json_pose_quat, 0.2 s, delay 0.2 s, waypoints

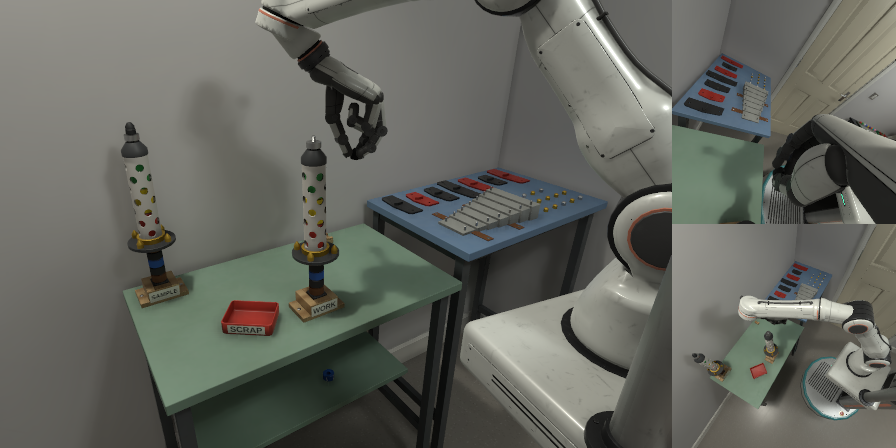R 606 173 1082, 0 -2 -100, -24 -97 1, 5, tips 22 55 176, 35 82 178, 8 80 177, -14 60 80, -31 60 72. Base. Camera -230 553 1330, 84 -34 -42, -38 -93 0
{"arm": {"position": [0.606, 0.173, 1.082], "rotation": [0.008, 0.993, -0.120, 0.003], "gripper": 0.005, "thumb": [0.022, 0.055, 0.176], "index": [0.035, 0.082, 0.178], "middle": [0.008, 0.080, 0.177], "ring": [-0.014, 0.060, 0.080], "little": [-0.031, 0.060, 0.072]}, "base": [0.000, 0.000, 0.000]}

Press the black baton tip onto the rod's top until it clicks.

{"arm": {"position": [0.586, 0.257, 1.152], "rotation": [0.009, 0.999, 0.038, 0.004], "gripper": 0.000, "thumb": [0.024, 0.073, 0.170], "index": [0.031, 0.068, 0.173], "middle": [0.008, 0.072, 0.173], "ring": [-0.014, 0.060, 0.079], "little": [-0.030, 0.059, 0.073]}}
